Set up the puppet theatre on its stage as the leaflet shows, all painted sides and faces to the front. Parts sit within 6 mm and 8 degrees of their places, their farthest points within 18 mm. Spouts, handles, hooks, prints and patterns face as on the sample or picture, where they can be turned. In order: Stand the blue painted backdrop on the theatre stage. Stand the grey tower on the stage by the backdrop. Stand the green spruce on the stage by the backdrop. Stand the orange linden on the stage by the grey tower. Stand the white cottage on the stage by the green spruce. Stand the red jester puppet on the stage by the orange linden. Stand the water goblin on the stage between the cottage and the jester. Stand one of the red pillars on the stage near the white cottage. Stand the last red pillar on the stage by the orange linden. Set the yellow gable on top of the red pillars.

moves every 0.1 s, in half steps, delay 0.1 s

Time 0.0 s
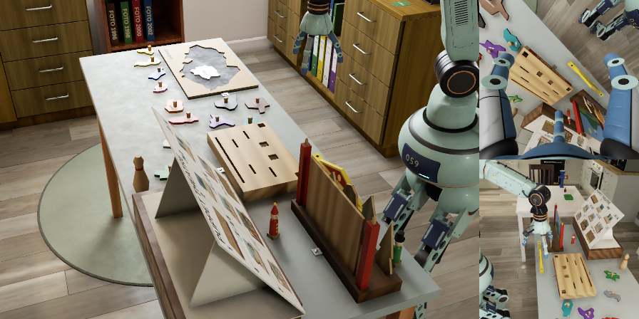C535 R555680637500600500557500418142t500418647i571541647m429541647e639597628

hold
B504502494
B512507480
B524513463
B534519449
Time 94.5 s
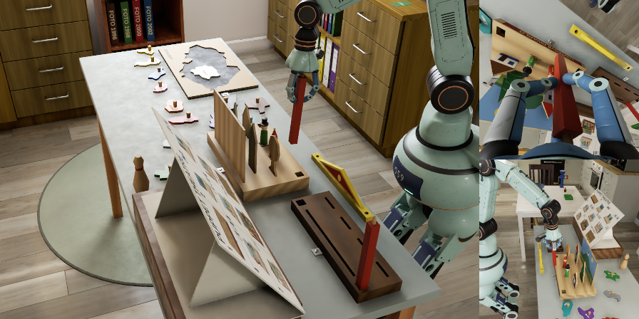C535 R542700616493599487533490406013t500490642i516506644m485505644e623598607

R462506604496500504500t500509495i467491477
R456506602496500504500
R451506597496500504500i466491477m534492477
R447508595496502504500
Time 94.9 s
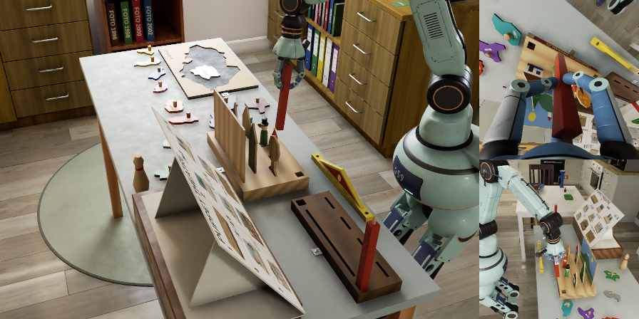C535 R531702641491598481534485407013t500490643i516506644m485505644e609604619

R448508583496502504500
R456510566t500508496i467491478
R473516539498500502500
R488520517i466492477
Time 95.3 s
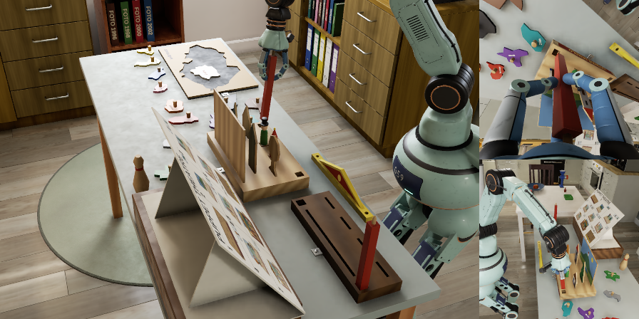C535 R522704655489597478533483407013t500490643i516506644m485505644e601610627

R496514504t500508496
Rm534493477
Rt500507496i467492478
hold
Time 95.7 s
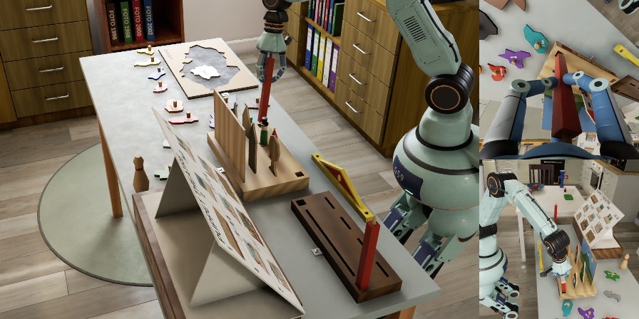C535 R522706656489597478534483407013t500490643i516507644m485506644e598612629

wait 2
Rt500506497i466492477
Rm534494477
hold
Ri466493477
Rt500505497m535494477
R500500502
R498504504496498500500t500505498
R495510506494496499500
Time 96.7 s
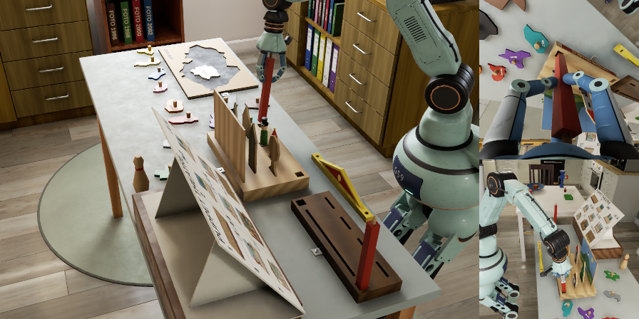C535 R522706656489597478534482407013t500489643i516507644m485506644e598613629

R497514506t500504498
R500512504498500500500
R502508502
R502504504
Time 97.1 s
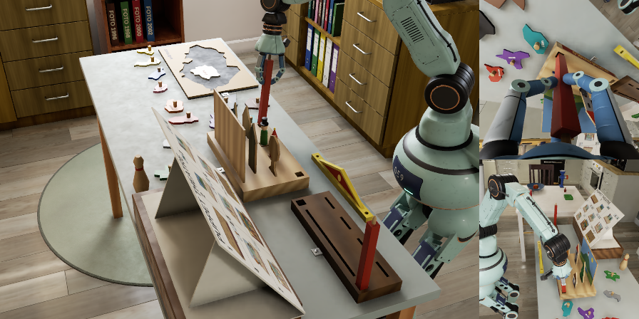C535 R521709657490596475535480408013t500489643i516507644m485506644e596614631

R503502508i465494477
R505502509502500500500t500504498
R498500496508498497500
R488496479517498492500
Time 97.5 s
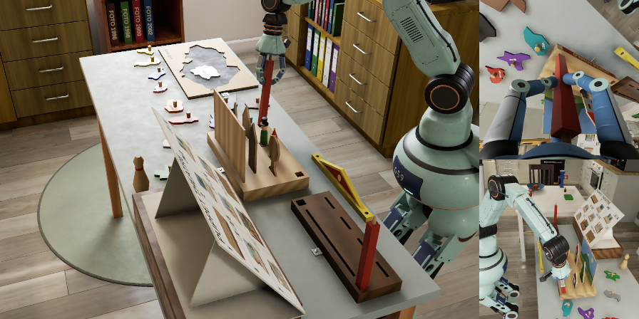C535 R522710659490596475535480408013t500489643i516507644m485506644e596614631

R484498466523498489500
R484500464523498491500
R485504468519500492500
R489506475515500492500
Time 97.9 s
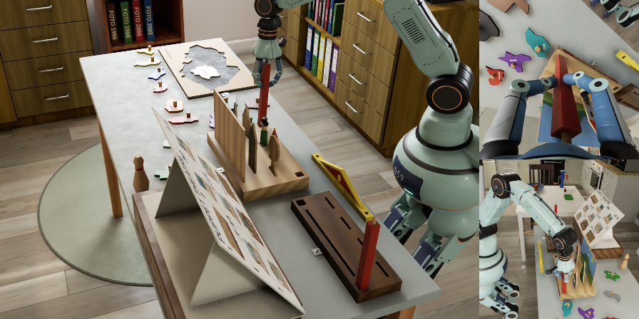C535 R519709653496599490535492407013t500489643i516507644m485506644e595614625

R494510485509500495500
R496512496
R500508500m535494476
R500504500
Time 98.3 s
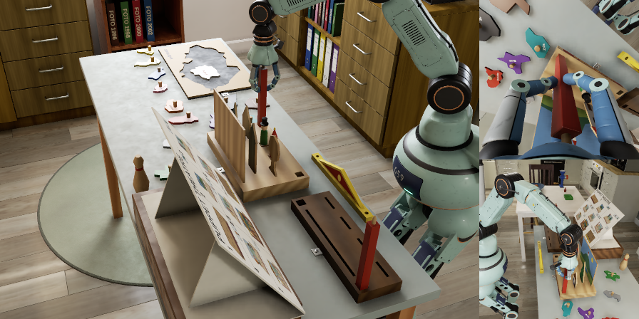C535 R517711650500600497535497406013t500489643i516507644m485506644e593615623

hold
hold
R500510500t500503498
R500516500
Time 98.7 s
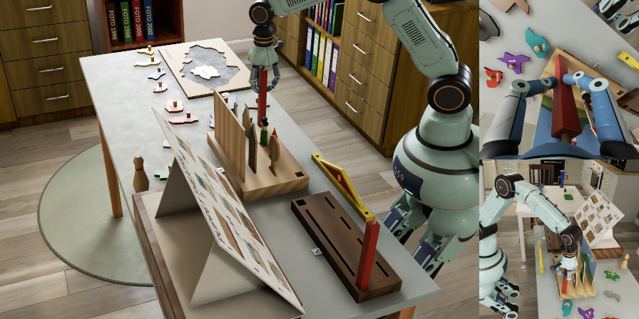C535 R518712650500600497535497406013t500489643i516507644m485506644e593615623

R500520500t500503499i465493476
R500518500
R500512500
hold
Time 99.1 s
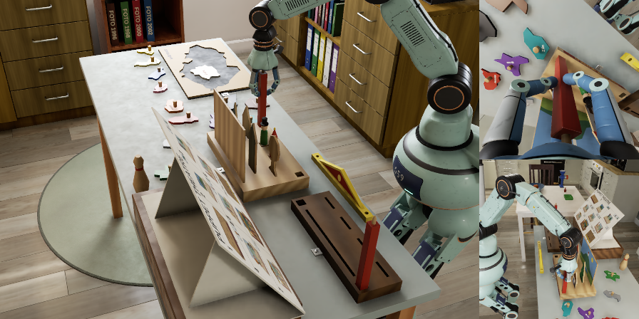C535 R518715650500600497535497406013t500489643i516507644m485506644e592616623

hold
Rt500502499i481494490m520495490
R500502500t500500499i499500500m501500500
Rt500498500i501501500m498501500
R500502502t500496500i503503500m497503500
Rt500491501i505505500m495505500
R500500500t500490502i506506501m494507501
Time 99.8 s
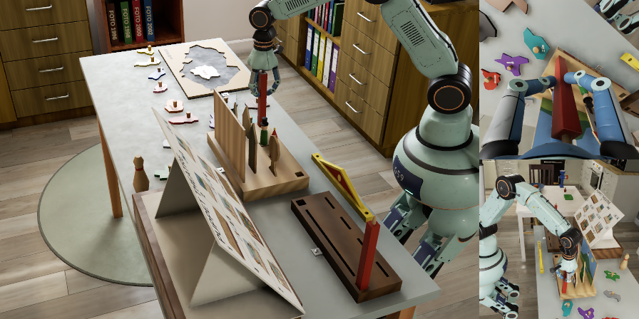C535 R518715650500600497535497406020t500486643i519508645m482507645e592616623

Rt500492503i504504502m496505502
Rt500495502i501502501m499503501
R500496500t500497501m500501501
R500478500i499500500
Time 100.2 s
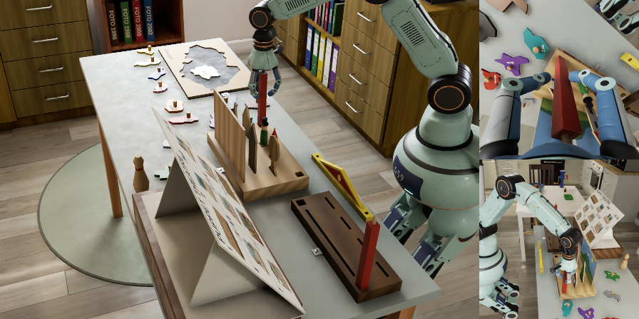C535 R518715650500600497535497406035t500476646i523513646m477513646e592616623

R500454500
R500426500
R500406500
R502394498
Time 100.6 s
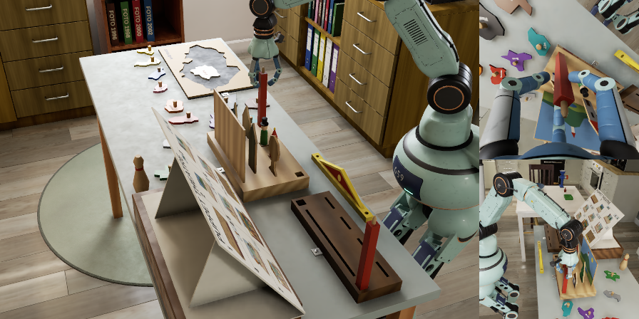C535 R517700650500600497535497406035t500475646i522513646m478513647e596612622

R503396490500502500500t500497500i502502500m498501500
R513420457500512500500
R523452422500520498500
R529472401500524498500m499501500
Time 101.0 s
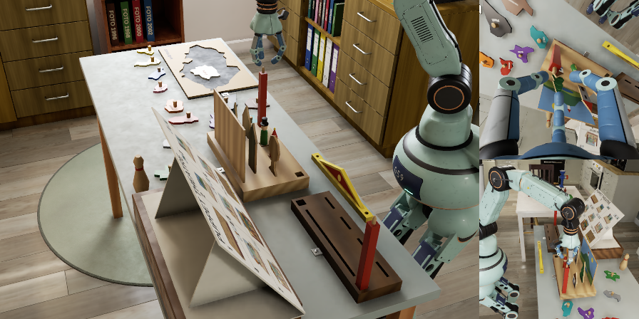C535 R519683643499600497529497404039t500472646i524514646m476514647e601609619

R532484397500526498500
R532492397500528498500
R532494395500528500500
R530496395498526500500
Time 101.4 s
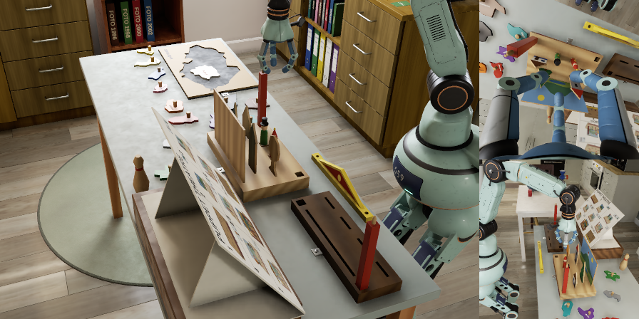C535 R526680621500600498510498400041t500472646i524515646m475514647e611603610

R530498395498526498500
R530500397500528498500
R532500397500528500500
R532502397498526500500
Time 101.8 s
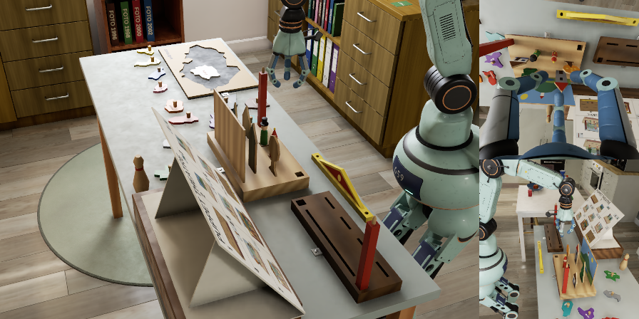C535 R533679598500600499489499401041t500472646i524515646m475514647e618600604

R532502395498526498500
R530502395498528498500
R530502395498528500500
R530504397498528500500
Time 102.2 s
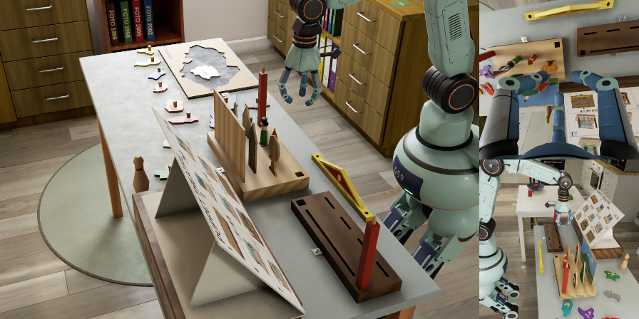C535 R541680572500600499467499406041t500472646i524515646m475514647e622599600

R530504395498528500500
R530504395498526500500
R530504395498526498500
R530506397500528498500
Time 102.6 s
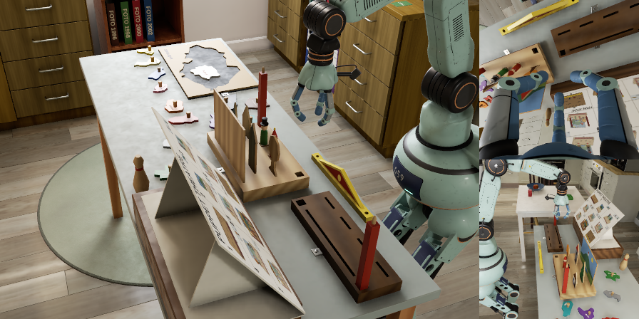C535 R547681551500600499450499413041t500472646i524515646m475514647e622600596

R530504395500528500500
R530504395498528500500
R530506395498528500500
R530506397498526500500
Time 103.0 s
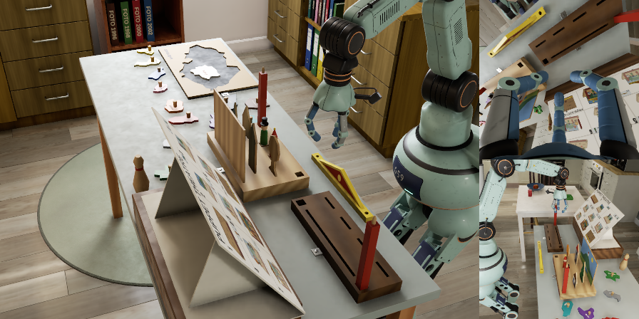C535 R555682525500600500431500427041t500472646i524515646m475514647e617604585

R530504395498526500500
R530504395498528500500
R530506395500528500500
R530506395500528500500
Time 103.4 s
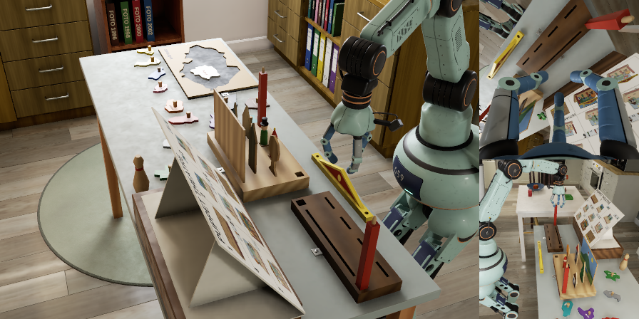C535 R561683505500600500419500441041t500472646i524515646m475514647e615608575

R530506397498526500500
R529506403498524500500
R526506412498522500500
R520506430498518500500
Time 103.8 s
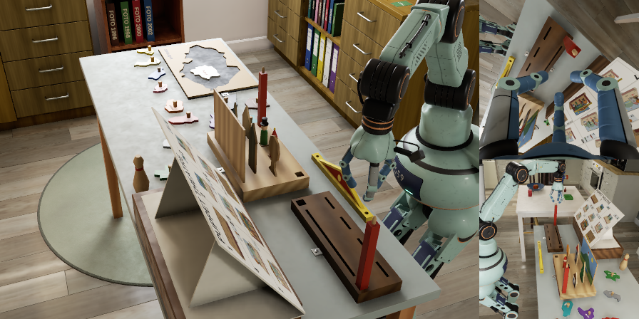C535 R567684483500600501410500457041t500472646i524515646m475514647e613618560

R516506451498514500500
R507504475
R503502490500502500500
hold
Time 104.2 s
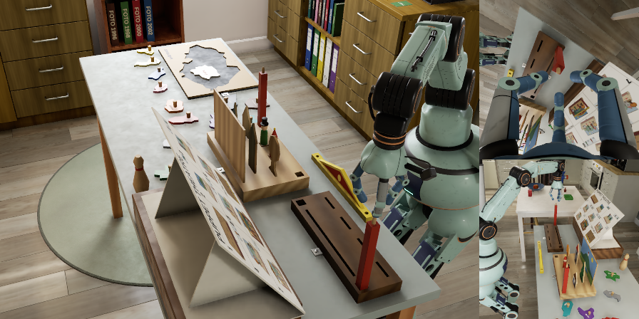C535 R570685474500600500406500465041t500472646i524515646m475514647e612626551

hold
hold
R506518501
R510538501500502500500
R508556501
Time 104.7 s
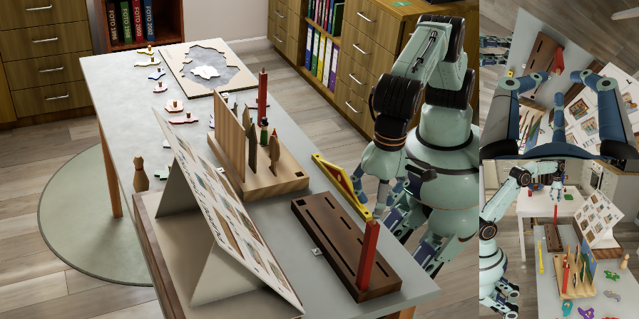C535 R570687474500600500406500466041t500472646i524515646m475514647e612626550

R502568500
R500574500
R500574500t500505500i496497500m505497500
R500570500t500511500i491494500m510494500
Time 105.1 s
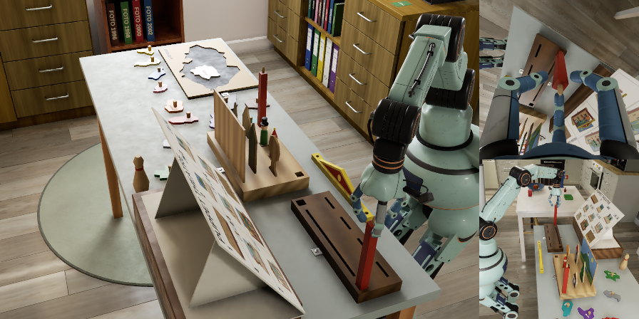C535 R571701474500600500406500466041t500472646i524515646m475514647e612626550

R500564500t500511500i491494500m511494500
R500550500t500503500i498499500m502499499
R500534500t500506497i491495496m509495495
R500518500t500513493i481490489m520489488
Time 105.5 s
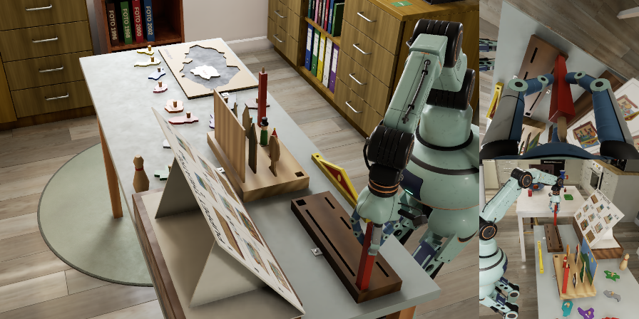C535 R571714474500600500406500466023t500482646i518510647m483509647e611628549

Rt500521488i471484480m529484480
Rt500520488i470485479m530485479
Rt500517490i470487479
Rt500515491i470489480m530488479
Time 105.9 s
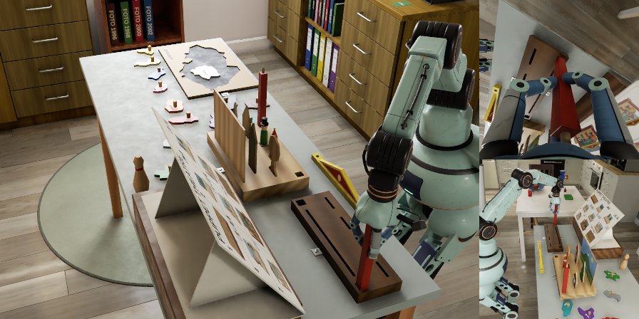C535 R571717474500600500406500466013t500489643i516505644m485505644e610629548

hold
Rm530489479
Ri470490480
R500496500
R500480500
R500460504i469490479m531489478
R496446522
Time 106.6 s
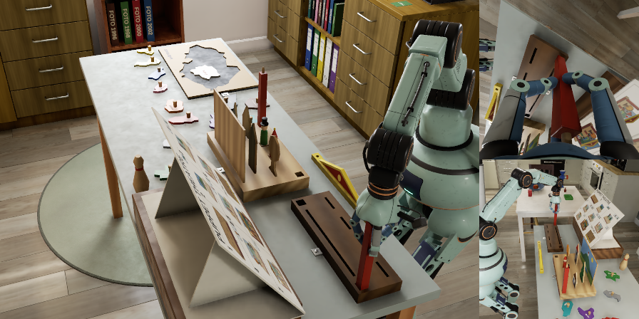C535 R571714474500600500406500466013t500489643i516505644m485505644e611628549

R491440545502500502500
R486456573502500504500t500513492i469491479m532490478
R481476593503500506500
R481486600503500506500
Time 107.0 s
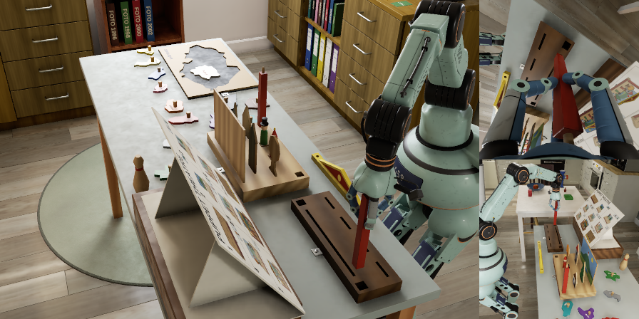C535 R569703486498600501406498466013t500490642i516505644m485505645e613620557

R480488602503500506500
R480492602503498506500
R483494601505498507500t500512493i468491478m533490477
R480494602505500507500
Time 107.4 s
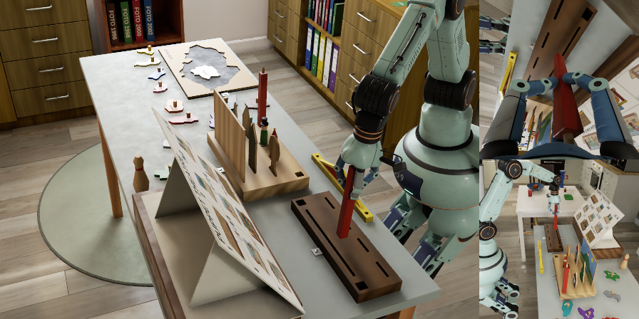C535 R564701511492600503406493465013t500490642i516505644m485505645e617607576

R481494600503500506500
R481496600504500504500i467491478
R480496602506500505500t500511493m533490476
R480498602505500507500t500511494
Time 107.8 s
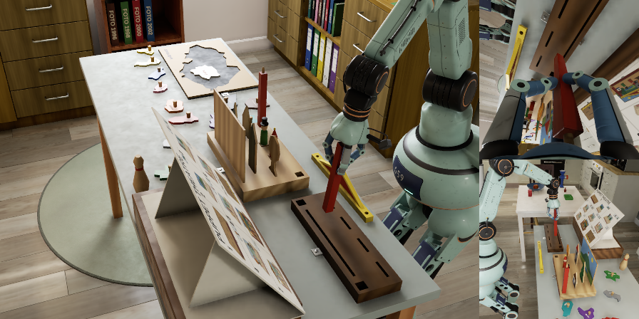C535 R560700531488599505407491465013t500490642i516506644m485505645e621602585

R481498600505500507500m533490477
R483498601505498507500
R481500600503498506500
R481504600503500506500t500510494i467491477m534491476
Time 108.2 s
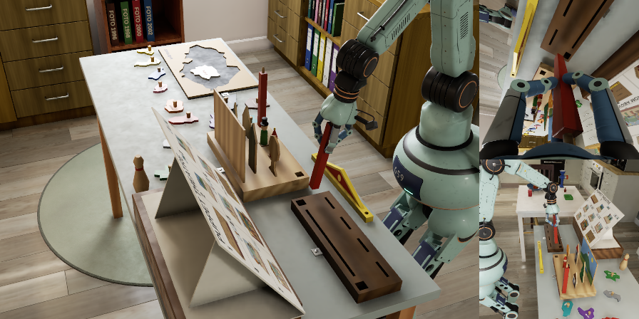C535 R555700556483598507408486464013t500489643i516506644m485505645e628597598

R481506596505500507500
R485512583505500507500i467492478
R488518567t500510495m533491477
R494522540t500509495
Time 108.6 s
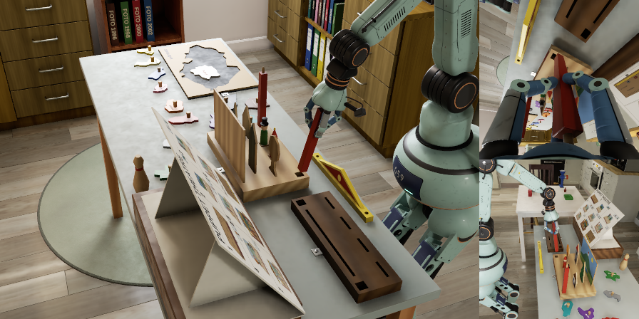C535 R552703575479597509408484464013t500489643i516506644m485506645e632596602

R496524514
R498516500502500502500m534491476
hold
Ri467493478
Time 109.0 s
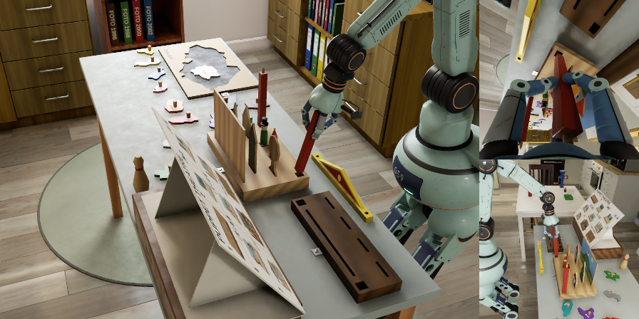C535 R551706576478597510408483464013t500489643i516506644m485506645e631597601

Rt500508496m534492477
R500500500
hold
hold
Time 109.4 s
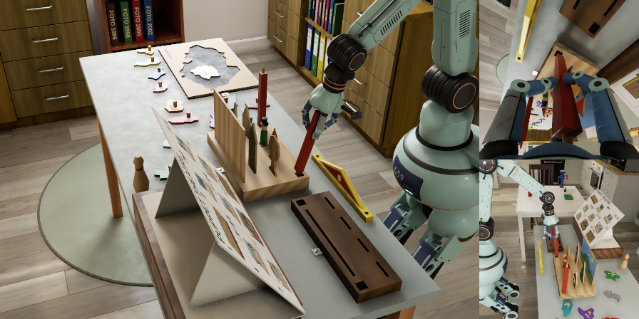C535 R551706576478597510408483464013t500489643i516506645m485506645e631597601

hold
R504506504498504504500t500507496i467494478
R507512507495506508500
R508514505
R504514500m534493476
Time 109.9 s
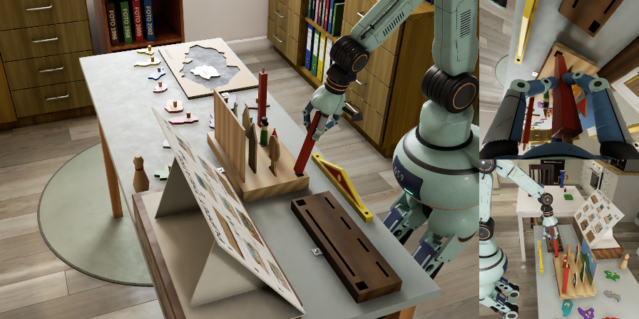C535 R552708577475596508408479466013t500489643i516506645m485506645e632596602

R502510498
R504504498
R508502497t500506497i466494478
R510502497498500500500
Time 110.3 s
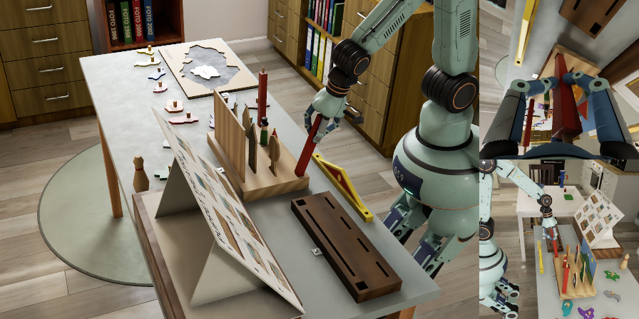C535 R553710577475596508408479466013t500489643i516506645m485506645e632596602

R496500502495502491500
R477498509492502481500m535493476
R466500514491502477500
R464500516488502479500t500505497
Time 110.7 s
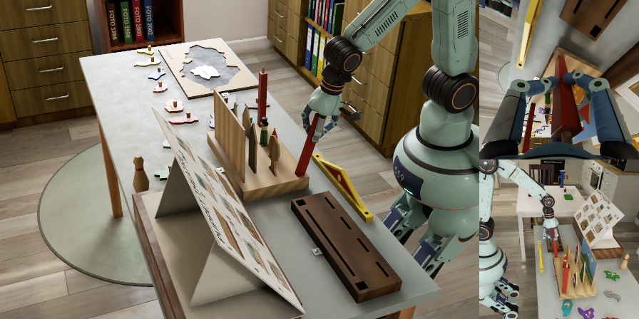C535 R551710578484599505406486468013t500489643i516506645m485506645e629597601

R468502515490500481500i466495478
R475506511492500485500
R485510506t500505498
R496512504500500498500
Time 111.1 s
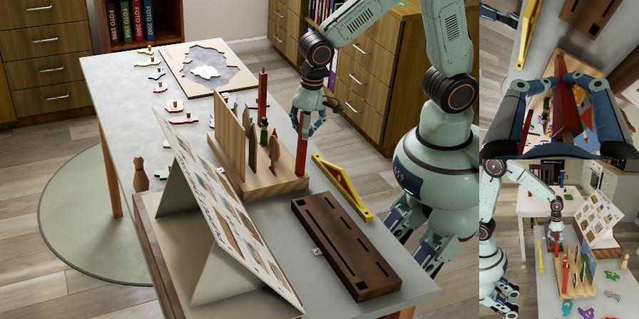C535 R545711581497600498405496469013t500489643i516506645m485506645e619600600

Rt500504498
R500504500
hold
R500502500
hold
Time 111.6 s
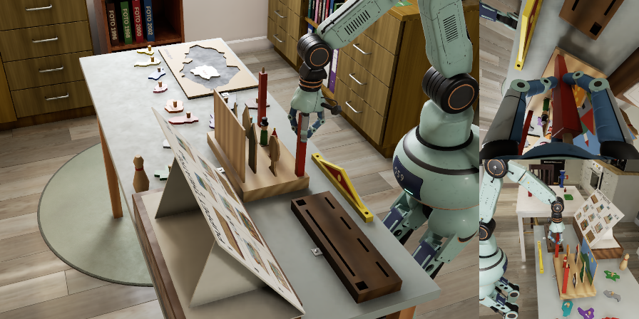C535 R545712581497600498405497469013t500489643i516506645m485506645e617601600

R500508500
R500516500
R500518500
R500516500
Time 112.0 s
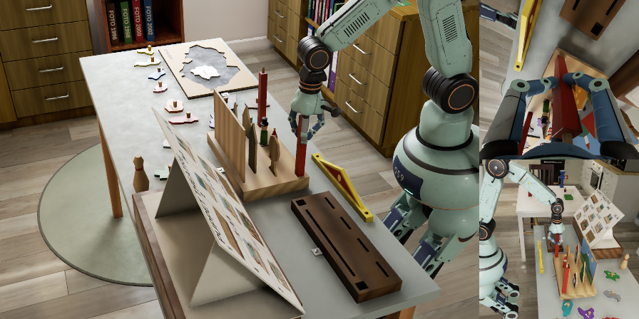C535 R545714581497600498405497469013t500489643i516506645m485506645e617601599

hold
R500508500
hold
Rm535494476
Rt500503499i472493484m528492482
R498506500t500501500i490498496m510498496
R498504500t500499500i501501500m499501500
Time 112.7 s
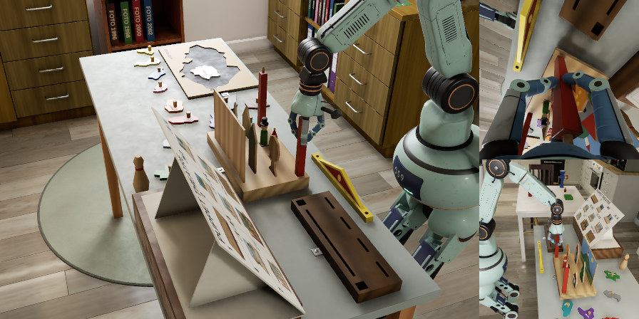C535 R545715581497600498405496469014t500489643i516506644m485505644e616601599

R500502500t500497499i502502500m498502500
R500500500t500495500i503503500m496503500
Rt500490502i505506501m495506501
Rt500491503i505507502m495506502
